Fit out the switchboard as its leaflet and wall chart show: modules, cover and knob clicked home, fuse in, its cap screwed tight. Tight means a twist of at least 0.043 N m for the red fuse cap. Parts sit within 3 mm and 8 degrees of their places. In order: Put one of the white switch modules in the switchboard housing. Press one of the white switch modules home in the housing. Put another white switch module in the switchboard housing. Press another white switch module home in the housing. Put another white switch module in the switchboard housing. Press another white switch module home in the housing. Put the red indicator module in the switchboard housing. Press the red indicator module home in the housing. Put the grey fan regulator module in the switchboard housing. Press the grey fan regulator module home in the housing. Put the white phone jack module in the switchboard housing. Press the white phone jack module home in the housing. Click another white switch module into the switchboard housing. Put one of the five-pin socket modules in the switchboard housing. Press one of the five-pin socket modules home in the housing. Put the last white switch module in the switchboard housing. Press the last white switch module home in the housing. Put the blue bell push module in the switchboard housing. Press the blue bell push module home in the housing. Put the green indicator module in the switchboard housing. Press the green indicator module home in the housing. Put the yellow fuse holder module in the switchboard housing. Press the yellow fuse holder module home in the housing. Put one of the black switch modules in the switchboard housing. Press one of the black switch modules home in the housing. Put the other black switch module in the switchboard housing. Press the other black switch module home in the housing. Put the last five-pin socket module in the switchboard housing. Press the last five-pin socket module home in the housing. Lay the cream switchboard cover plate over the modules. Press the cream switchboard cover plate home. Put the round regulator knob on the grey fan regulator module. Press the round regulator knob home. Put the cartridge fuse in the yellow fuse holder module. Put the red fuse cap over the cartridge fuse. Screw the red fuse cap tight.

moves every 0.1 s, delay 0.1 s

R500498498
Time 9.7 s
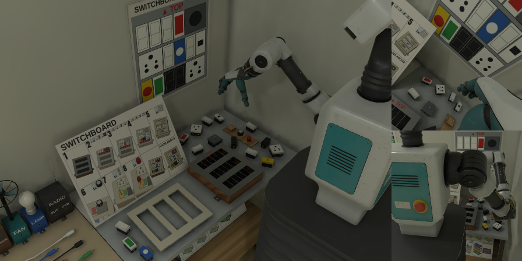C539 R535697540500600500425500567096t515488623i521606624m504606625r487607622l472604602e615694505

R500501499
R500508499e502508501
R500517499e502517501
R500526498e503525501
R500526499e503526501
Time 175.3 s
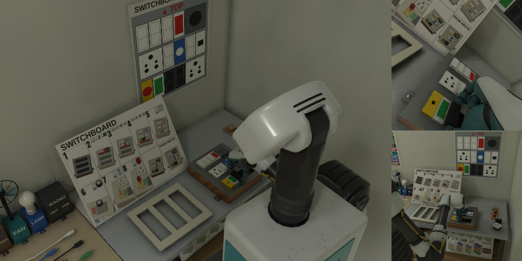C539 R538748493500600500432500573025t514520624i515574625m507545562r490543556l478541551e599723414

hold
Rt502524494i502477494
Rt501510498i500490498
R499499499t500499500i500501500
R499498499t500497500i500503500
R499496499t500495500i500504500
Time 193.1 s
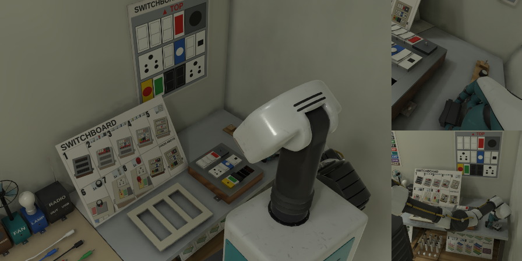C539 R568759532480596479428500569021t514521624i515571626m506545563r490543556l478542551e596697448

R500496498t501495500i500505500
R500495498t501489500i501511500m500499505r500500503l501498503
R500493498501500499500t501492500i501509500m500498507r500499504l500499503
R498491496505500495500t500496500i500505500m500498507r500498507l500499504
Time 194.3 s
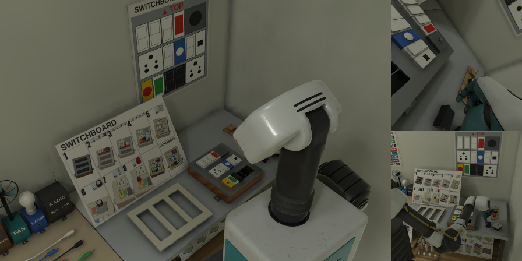C539 R565750529523594525428499570036t515511624i515582626m506543574r490541565l478540558e603714427

R497499496508500492500r500499501
hold
hold
hold
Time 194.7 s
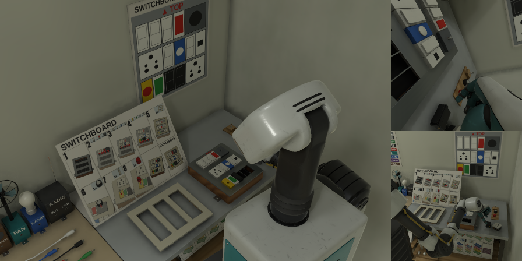C539 R565750528532588534428499569036t515511624i515582626m506543574r490540566l478539559e601717424

hold
R500499500
R500500500
hold
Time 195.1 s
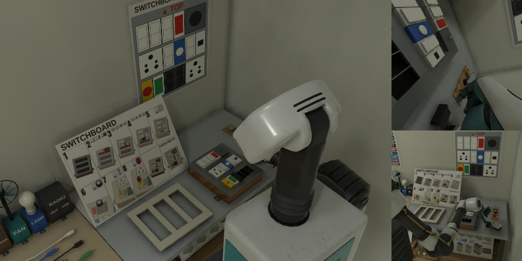C539 R565751528532588534428499569036t515511624i515582626m506543574r490540566l478539559e601717424

hold
hold
R499500500504500496500
R499502501508501492500
R498504500510501490500
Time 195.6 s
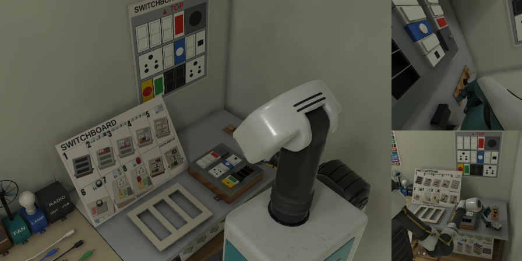C539 R565751529533587536428499569036t515511624i515582626m506543574r490540566l478539559e600717424

R499504500510501491500
R499507499507500494500
R500510499
R500513499501500499500
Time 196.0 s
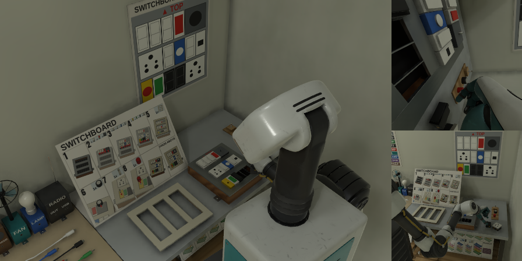C539 R565754529544578546429499570036t515511624i515582626m506543574r490540566l478539559e594722419

R500513499
R499511499
R499507499t500506500i501495500
R499504499t500504500i501497500l501500500
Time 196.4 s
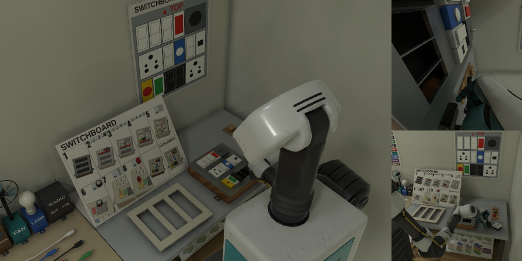C539 R565759529544577546429499570036t515511624i515582626m506543574r490540566l478539559e593723418

R500501500t501519497i502482497m500500498r500501498l501500499
Rt500504500i500495500m500500501r500501500l501500501
Rt500499500m500500501
Rt501517497i502481496m500500499r500500499l500500499
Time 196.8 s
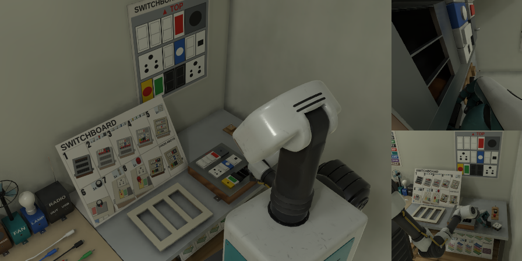C539 R565760530544577546429499570025t515519624i516575625m506543573r490541565l479539559e592723418

Rt503535489i504464487m500500497r500500497l500500497
Rt505545482i506457481m500500497
Rt504543483i507461483m500500497r500500497l501500497
Rt503541485i507461484m500500497r500500497
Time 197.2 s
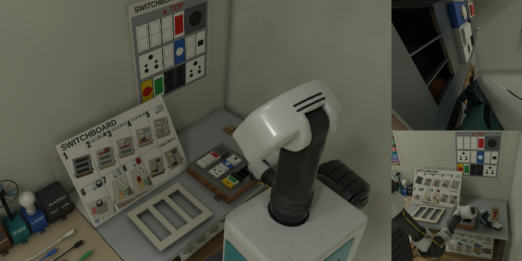C539 R565760530544577546429499570023t515520624i514573625m506543571r490541563l479539557e592723418

R499493499t503535489i505466488m500500497l501501498
R499484498t503530491i502470490m500500497r500500497l500500498
R499470498499500501500t505525494i499476493m500500497l500500498
R498457496498500502500t507522495i497477494m500500497r500501497l500500498
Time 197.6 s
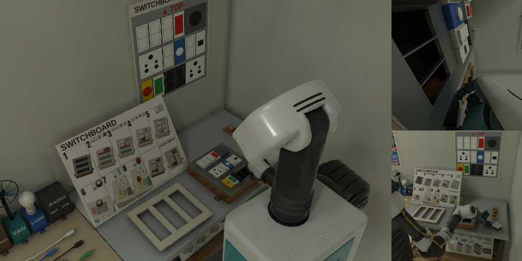C539 R565757529544577546429499570023t512520624i517573625m506544567r490540560l479540554e594722419

R495450493494501506500t505520496i502481496m500500497l500501498
R491452488488501512500t502517497i501484497m500501498r500501498
R488463482482501517500t500516497i501485497m500501498r500501498l500501499
R485478477477500521500i502484497m500501499l500501499
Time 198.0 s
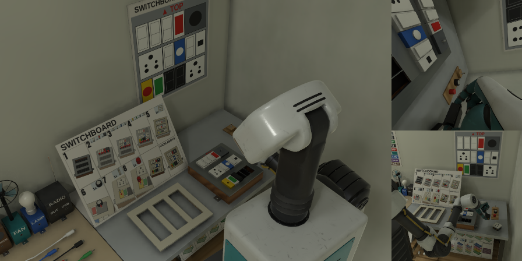C539 R562739526535586537429498571025t517519624i515573625m506544564r490541557l478541552e602715426

R483490474474500525500t500518496i502483496r499501499
R481495473471501528500t501520495i503481495r499501499
R481498471470501529500t501521495i503479495
R480499471470501530500t501523494i503477494r500501500
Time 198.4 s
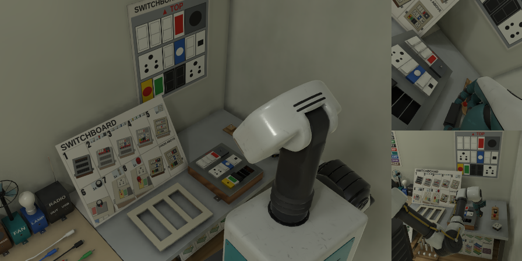C539 R554736515503600503430500571025t516519624i515573625m506545563r490542556l478542551e614704432

R482499472472502529500t501527493i503474493
R483499474474502527500i503474492
R485502477477502524500t502527493
R487507481481501520500t502526493i504475493
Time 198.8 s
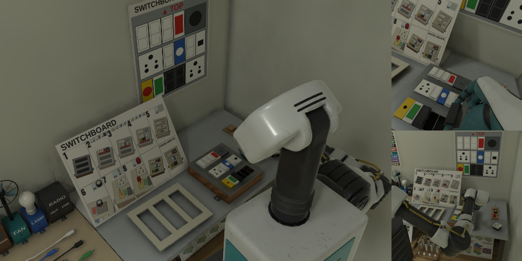C539 R547736504470591472431500572025t515519624i514573625m506545563r490543556l478542551e621698433

R491511487486501514500t502524494i504477494
R495512493492501507500
R497510497497500503500
hold
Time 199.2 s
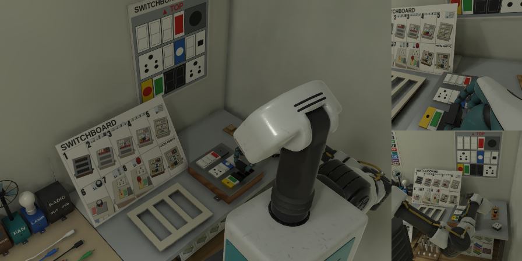C539 R542740498453576455432500573025t515519624i515573625m506545563r490543556l478542551e620700431

hold
hold
hold
R501498498
R501499498
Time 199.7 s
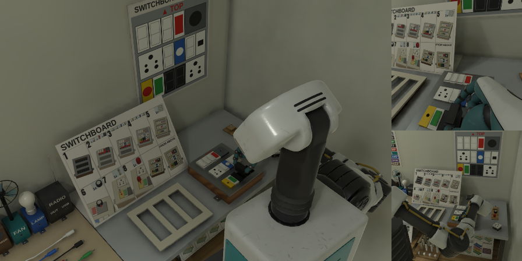C539 R542741498452575455431500573025t515519624i515573625m506545563r490543556l478542551e620700431

R501501498
R500503499500501500500
R499504499
R499505499
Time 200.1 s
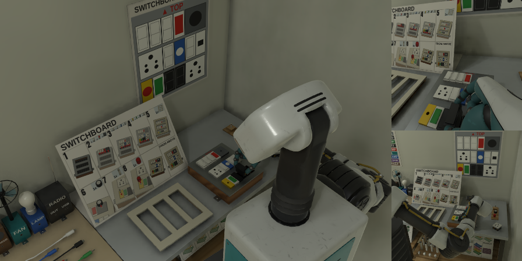C539 R543742498452575455432500573025t515519624i515573625m506545563r490543556l478542551e620700431

R499504498
R498504498
R498504498
R498504498
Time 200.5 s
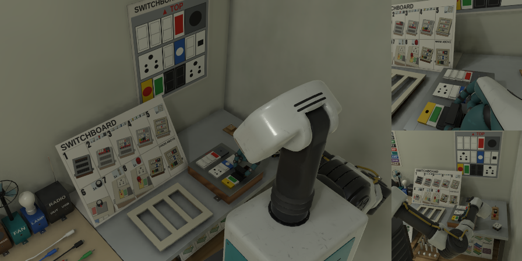C539 R542745497452575455432500573025t515519624i515573625m506545563r490543556l478542551e619702430

R500503499
R502502501
R502502501
R501503500
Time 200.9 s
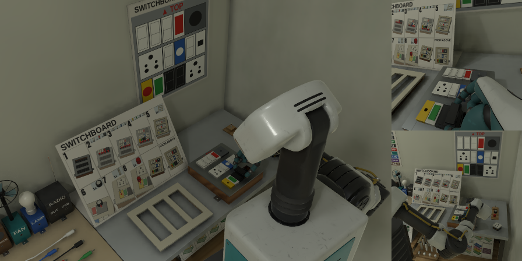C539 R543746498452575455432500573025t515519624i515573625m506545563r490543556l478542551e618703430

R500505499
R500506499
hold
Rt500525493i502476493
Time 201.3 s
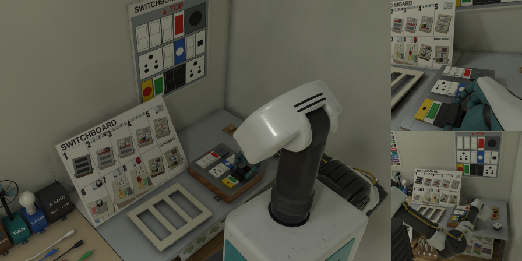C539 R543748498452575455432500573025t516519624i516573625m506545563r490543556l478542551e617704430

R500501499
hold
Rt500523494i504477494
R500500499t500511498i502489498
R500499499t500499500i499500500
Rt500498500i499502500
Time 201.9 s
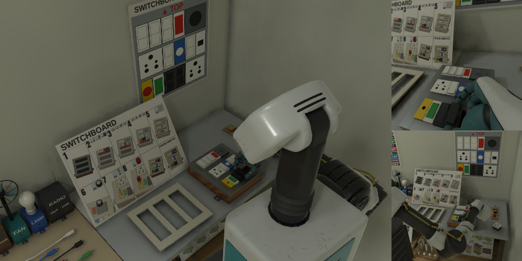C539 R543748498452575455432500573025t516519624i515574625m506545563r490543556l478542551e617704430

R500497498t500496500i500504500
R499491498t499493500i500507500m500499503r500498502l500499502
R499482499i500507500m500499507r500497504l500499503
R508481492504500496500t499497500i500504500m500498507r500498506l501497504
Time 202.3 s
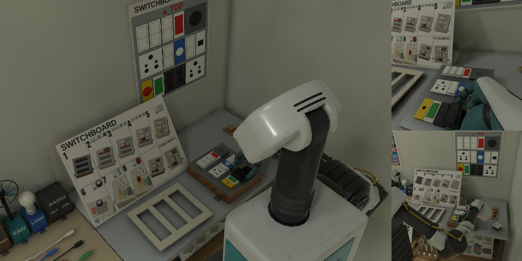C539 R543747498452575455432500573032t516515624i515579625m506544564r490542556l478541551e618703430

R520489480509500490500i501500500m500500506r500499505l501499505
R520500476509500490500m500500505
R510509484r500500502l500500503
R502513494r500500502
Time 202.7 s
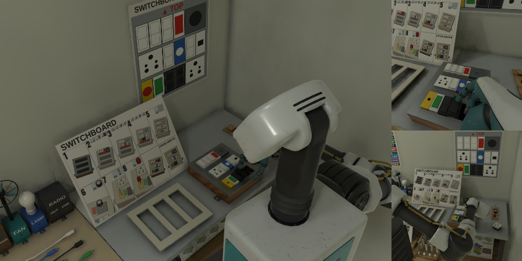C539 R549744493460583462432500573036t515511624i515582625m506543572r490540563l479539557e631692428

R500515498r500500502l500500502
R501514498i498497500r500500502
Ri498497500
R501508497498499498500i497498500
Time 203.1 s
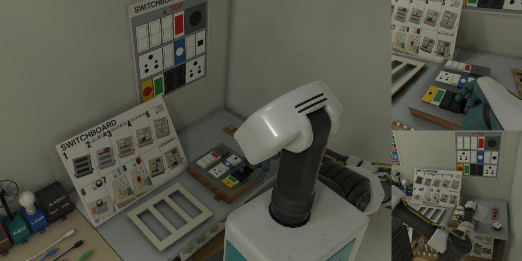C539 R549746492459584465432498574036t515512624i517583625m506543574r490540565l478539559e631693426

R500508498
R500508498i497497500
R500506498t500502500
R501500498t500506500i499493500m500500499r500500499l501500499
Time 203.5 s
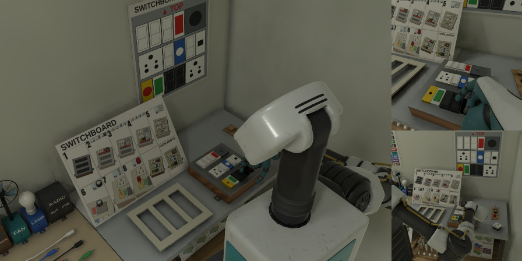C539 R549747492458584465432497573036t515512624i517583625m506543574r490540566l478539559e631693426

R503492501498501496500t500511500i499489500m500500497r500500497l501500497
R508485510501504495500t500499500i499497500m500500501r500500501l501500500
R513482520504508493500
R520487528506511491500r500500502l500500502
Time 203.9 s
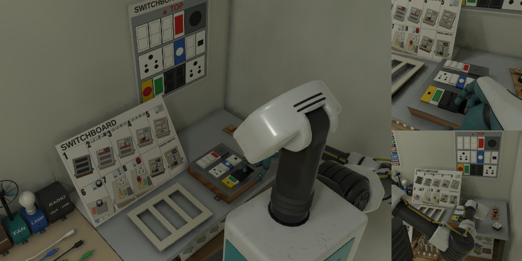C539 R552743494461586467434500576028t515517624i515577625m506543573r490540565l479539558e634686428

R524493536508514489500i500502500
R529497542509516487500
R531497546509517485500
R532498548508518484500
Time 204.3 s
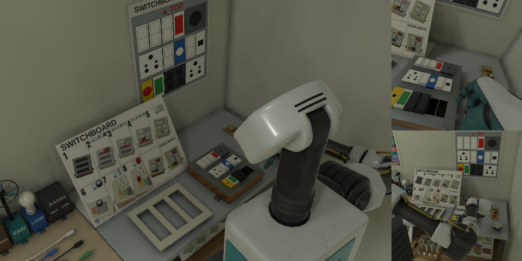C539 R561741507469593481448500585034t515513624i515581625m506543575r490540566l479539560e634686429

R531498548508518484500
R528499545507517484500
R526501541505516485500
R520507533503513487500
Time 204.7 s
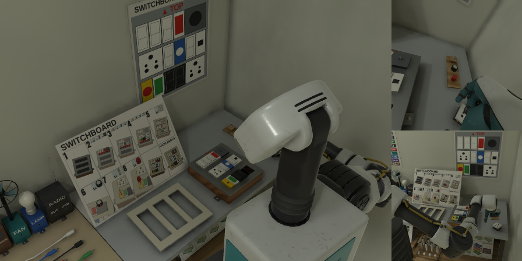C539 R575741527486599496470500595034t515513624i515581625m506543575r490540566l479539560e623697432

R515514524502509490500
R508519513502505494500
R503519504
R500512499
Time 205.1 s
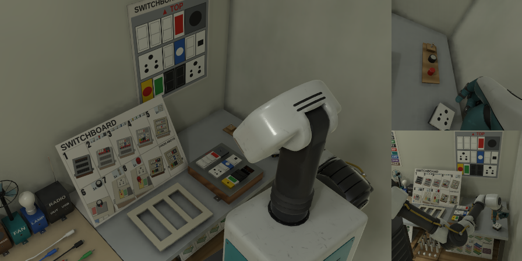C539 R582746538499600500483500599034t515513624i515581625m506543575r490540566l479539560e609704436

R499503498500500499500
hold
R499498499
hold
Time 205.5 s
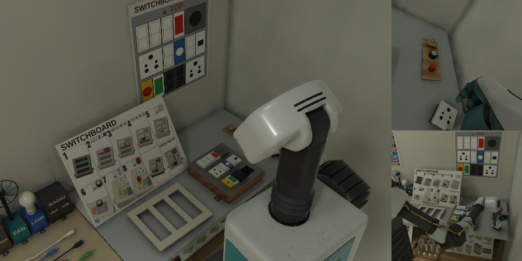C539 R582749538500600500484500599034t515513624i515581625m506543575r490540566l479539560e607705436

R499501499
R498503500
R498506500
R499509499
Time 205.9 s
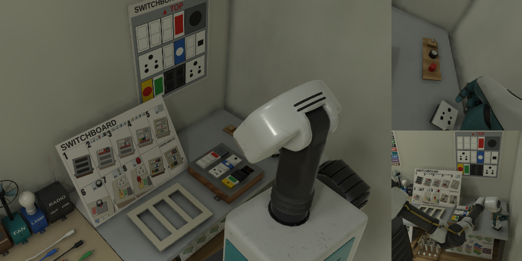C539 R582750538500600500483500599034t515513624i515581625m506543575r490540566l479539560e606706436

R500510499501499500500
R500508499t500502500i500499500
R500506499500500500500t500506500i500495500
R499503498
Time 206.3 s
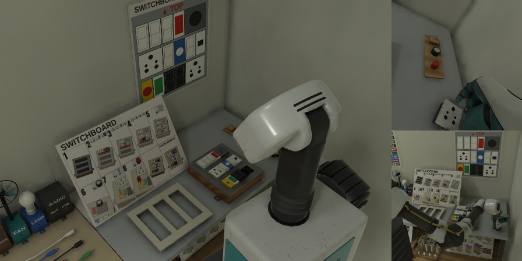C539 R582754539500600500483500598034t515513624i515581625m506543575r490540566l479539560e604707436

Ri500495500
Rt500504500i500496500
R500498499t500499500i500500501
Rt501518497i502483497m500500498r500500498l500500499
Rt503535489i505466488m500500497r500500497l500500497
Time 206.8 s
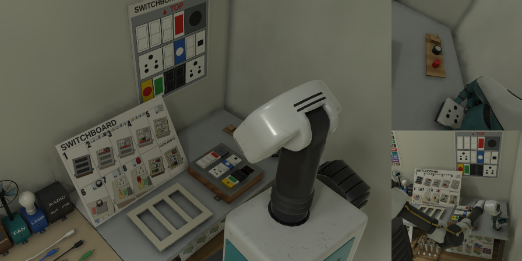C539 R582756538500600500483500599027t515518624i515576626m506543575r490540566l479539560e604707436

Rt505545481i507456480m500500497r500500497
Rt504542483i504460482m500500497r500500497l501500497
Rt505542483i503459482m500500497r500500497
Rt505538486i505462485m500500497r500500497l501501498
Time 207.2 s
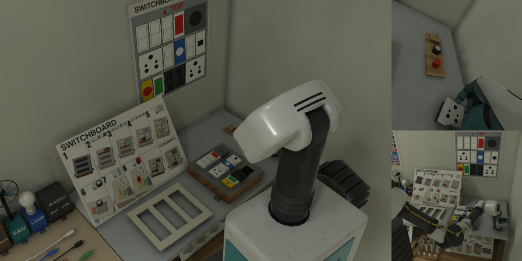C539 R582756539500600500483500599022t515521624i517574625m506543571r490540562l479540556e604707436

Rt504532490i502467489m500500497r500500497l500500498
R500497498t504527492i502472492m500500497l500500498
Rt502520495i504479495m500500497r500501497l500500498
Rt501515497i503484497m500500497l500501498
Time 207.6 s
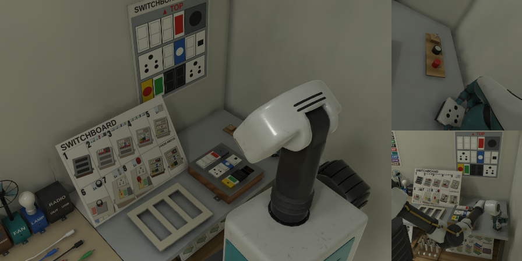C539 R582756538500600500483500599023t516521624i514574625m506543567r490540559l479540554e604707436

R499498499t500511498i502488498m500500497l500501498
Rm500501498r500501499
R499495499t500518496i502482496l500501499
R500485499t501525494i503476494m500501499r499502499
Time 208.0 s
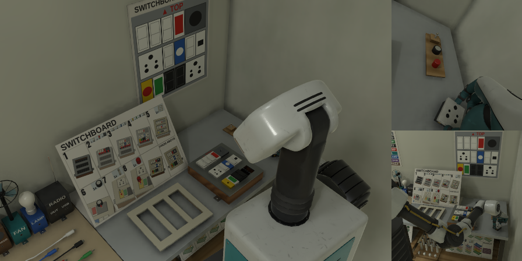C539 R582756538500600500483500599025t516519624i515574625m506544563r490541557l478541551e604707436

R499472497500499500500t502528492i504472492
R494459492500497500500t502529491i504472491
R487455484500493500500t502530491i504471491
R477463474500488500500t502529492
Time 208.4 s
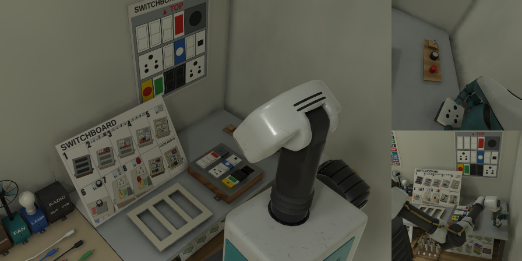C539 R580744537500600500480500598024t516520624i516574625m506545563r490543556l478542551e610703436

R468476465500484500500t502528492i502472491
R462489458500481500500
R459496455499479500500t503526493i502475493
R458499454499478501500t502523494i504477494
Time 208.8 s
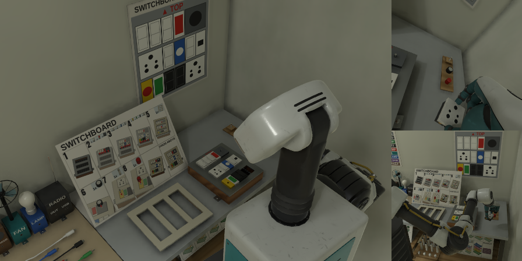C539 R570736525501600501463499593024t515520624i514574625m506545563r490543556l478542551e617702432

R459499456499479501500t502521495i504479495
R464501461499482500500t501519496i503481496
R471504468499485500500
R481509480500491500500
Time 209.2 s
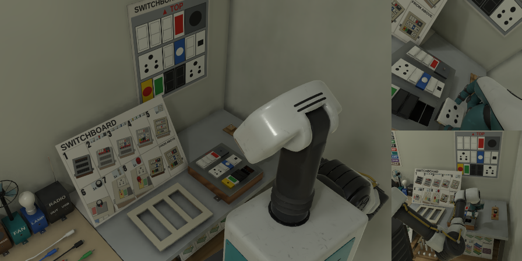C539 R553737507501600501437500577025t515520624i515574625m506545563r490543556l478542551e616707426

R490510490500495501500t501521495i502480495
R496507496t502523495i503478495
Rt502523494i503477494
Rt502524494i503476494
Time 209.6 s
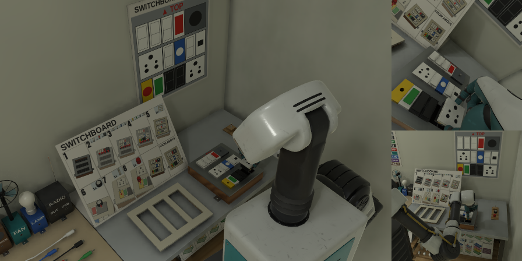C539 R549740503500600501432500573024t515520624i515574625m506545563r490543556l478542551e614710424

hold
Rt502525493
Rt502525494
hold
R500499500
Rt502523494
Ri502477494
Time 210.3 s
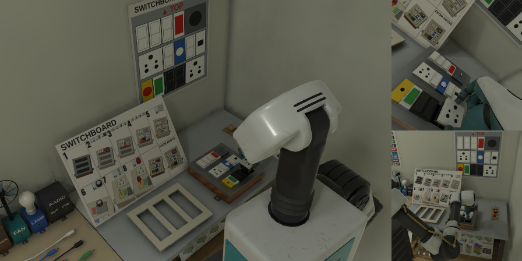C539 R549741504500600501432500573024t515520624i516574625m506545563r490543556l478542551e614710424

hold
R499498499t502522495
hold
R498499499t501521495i503479495
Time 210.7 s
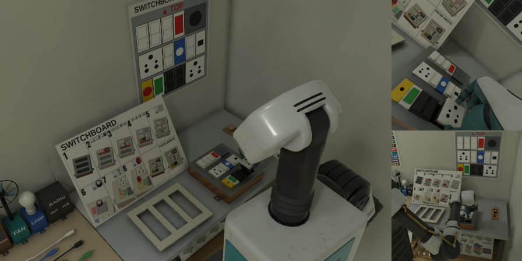C539 R549741504500600500432500573024t516520624i514574625m506545563r490543556l478542551e614710424

R498501499499500500500
R498503500t501520495
R499504500
R499505499
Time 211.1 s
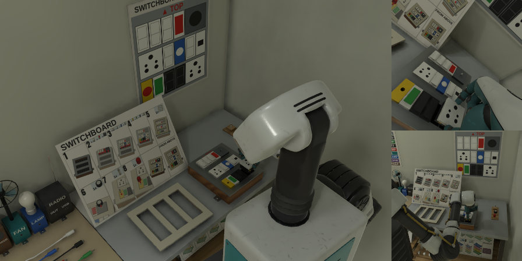C539 R549742504500600499432500573024t516520624i515574625m506545563r490543556l478542551e613711424

R498504497t501522495i503478495
R498504497t501523494i503477494
R498504498t501524494i503476494
R499505499
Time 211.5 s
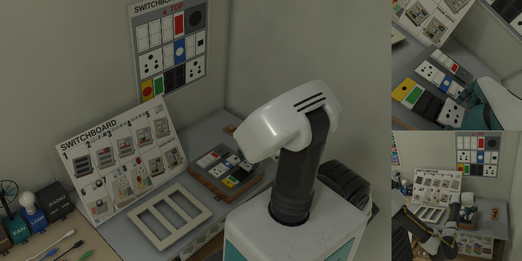C539 R549744503500600500432500573024t515520624i515574625m506545563r490543556l478542551e612712423

R499504499
R500504499
R500505499t501523494i503477494
R499506499t501522495i503478495
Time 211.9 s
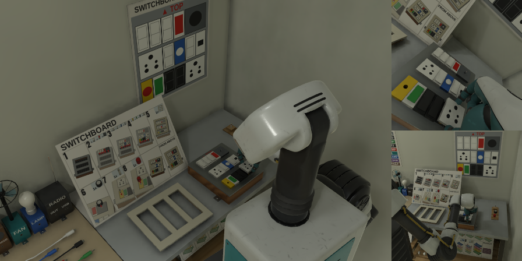C539 R549746503500600500432500573024t515520624i514574625m506545563r490543556l478542551e611713422

hold
R500503500
hold
Rt502521495i504479495
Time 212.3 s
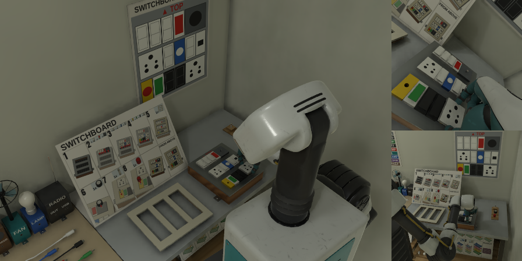C539 R548748503500600500432500573024t514520624i514574625m506545563r490543556l478542551e610714422

hold
Rt501510498i501489498
R499499499t499500500i499500500
R499498499t500498500i499502500
R499496499t500496500i499504500
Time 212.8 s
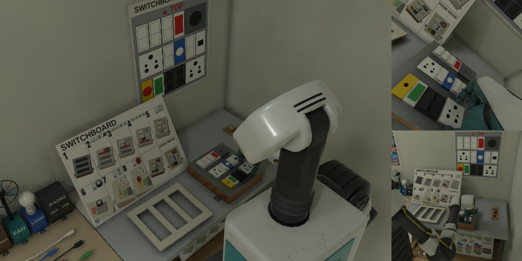C539 R549748503500600500432500573026t515519624i515575626m506545563r490543556l478542551e610714422

R499493500t500493500i499507500m500499503r500499502l500499501
R499487500t500494500i500506500m500499507r500499504l500499503
R506487493i501503500m500499508l500499503
R517491481t501499500i501500500m500500506r500499506l501498506
